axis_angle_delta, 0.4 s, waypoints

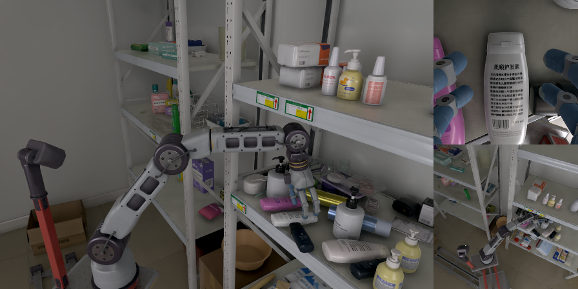R 488 -657 60, 4 -21 -98, -91 -41 5, 69, tips 18 -42 146, 18 42 146, -18 42 147, -18 -42 146. Base. Camera -398 -612 627, 89 26 -38, 28 -96 0

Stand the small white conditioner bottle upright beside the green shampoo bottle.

position: 0.1 -0.6 -3.9; rotation: 1.00 -0.05 -0.08 9.4; gripper: 6.9; thumb: 0.0 0.0 0.0; index: 0.0 0.0 0.0; middle: 0.0 0.0 0.0; ring: 0.0 0.0 0.0
base: 0.0 0.0 0.0
